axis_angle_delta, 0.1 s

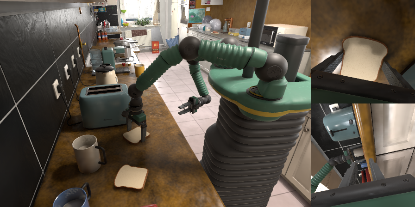R 312 -228 8, 83 55 0, 0 0 -100, 33. L 601 21 21, 6 -8 -100, 63 -77 10, 110. Base. Camera 542 876 646, -5 -88 -46, -100 7 -2

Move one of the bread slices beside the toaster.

right position: 0.0 0.0 0.0
left position: 0.1 -0.1 -0.6; rotation: 0.82 0.57 0.00 4.6
base: 0.0 0.0 0.0
